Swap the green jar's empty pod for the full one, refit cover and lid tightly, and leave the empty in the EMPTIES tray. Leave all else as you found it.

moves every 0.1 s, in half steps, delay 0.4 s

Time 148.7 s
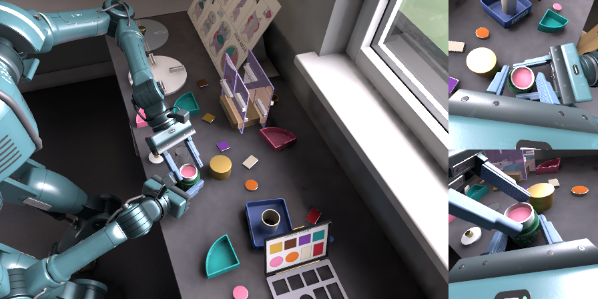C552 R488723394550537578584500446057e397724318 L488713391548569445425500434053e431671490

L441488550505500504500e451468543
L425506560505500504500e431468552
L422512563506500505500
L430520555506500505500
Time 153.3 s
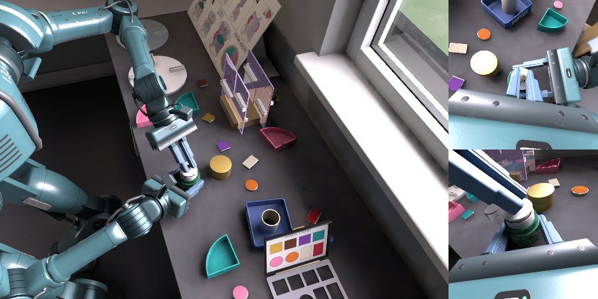C552 R488723394550537578584500446057e397724318 L488709391544574450425500434012e435668488

L499504502502500501510
L499504502502500501509
hold
hold
L502494501499494506500e508488497
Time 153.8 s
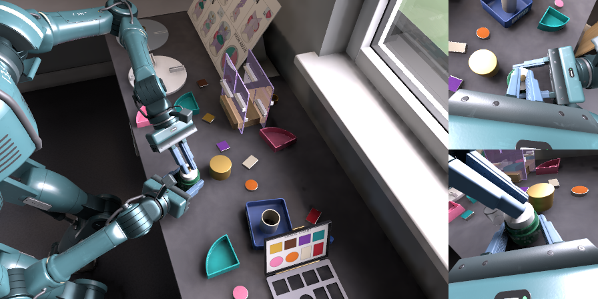C552 R488723394550537578584500446057e397724318 L488710391544574449425500434012e434669488

L507474503499486517500
L518470509499472530540
L526488515501454545540
L533506518502442552540
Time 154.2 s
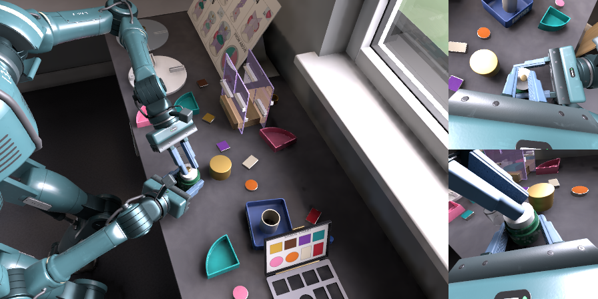C552 R487723394550537578584500446057e397724318 L488710391544574450425500434021e434669488

L535510519505436551540
L533510520506434547540
L533510520510432545540
L534508521513430542540
